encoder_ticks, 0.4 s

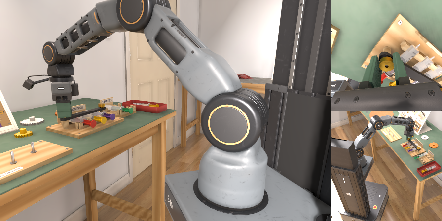R joints 47 39 74 0 67 130, 434 -403 67, 0 0 -100, 4 -100 0, 25. Torso joints 368. Base. Camera 325 390 259, -28 -93 -24, -96 28 1
2586,2495,2885,2051,2812,3531,25,368,0,0,2048

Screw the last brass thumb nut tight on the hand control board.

2586,2495,2884,2051,2812,3542,41,368,0,0,2048
